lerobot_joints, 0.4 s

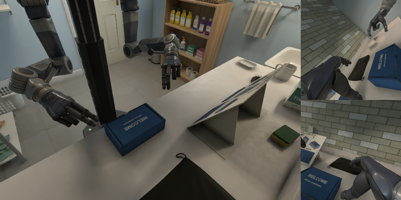R joints 0 17 20 90 54 -65 -34, 571 -160 172, 31 56 -76, 87 15 47, 86, tips 15 -3 124, 24 97 125, 6 97 125, -10 40 66, -22 39 60. L joints 3 10 16 99 57 -64 -69, 545 171 173, 55 -25 -80, -58 58 -58, 96, tips 15 10 123, 24 -104 125, 7 -104 125, -10 -40 66, -21 -39 59. Torso joints 692. Base. Camera 971 -163 559, -65 38 -66, 49 87 2
{"right_j1.pos": -0.2, "right_j2.pos": 16.7, "right_j3.pos": 20.4, "right_j4.pos": 90.5, "right_j5.pos": 53.7, "right_j6.pos": -65.5, "right_j7.pos": -33.5, "right_grip.pos": 89, "right_thumb_x.pos": 14.6, "right_thumb_y.pos": -3.3, "right_thumb_z.pos": 124.1, "right_index_x.pos": 24.0, "right_index_y.pos": 97.1, "right_index_z.pos": 125.2, "right_middle_x.pos": 6.2, "right_middle_y.pos": 97.2, "right_middle_z.pos": 125.3, "right_ring_x.pos": -9.8, "right_ring_y.pos": 40.4, "right_ring_z.pos": 66.3, "right_little_x.pos": -21.7, "right_little_y.pos": 39.0, "right_little_z.pos": 59.8, "left_j1.pos": 2.8, "left_j2.pos": 9.5, "left_j3.pos": 16.0, "left_j4.pos": 99.3, "left_j5.pos": 57.0, "left_j6.pos": -64.0, "left_j7.pos": -69.3, "left_grip.pos": 100, "left_thumb_x.pos": 15.1, "left_thumb_y.pos": 10.5, "left_thumb_z.pos": 123.3, "left_index_x.pos": 23.5, "left_index_y.pos": -103.6, "left_index_z.pos": 125.0, "left_middle_x.pos": 6.6, "left_middle_y.pos": -103.9, "left_middle_z.pos": 125.2, "left_ring_x.pos": -10.0, "left_ring_y.pos": -40.2, "left_ring_z.pos": 65.7, "left_little_x.pos": -21.3, "left_little_y.pos": -38.8, "left_little_z.pos": 59.3, "t1.pos": 692.1, "forward.pos": 0.0, "left.pos": 0.0, "turn_left.pos": 0.0}

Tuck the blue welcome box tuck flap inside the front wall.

{"done": true}
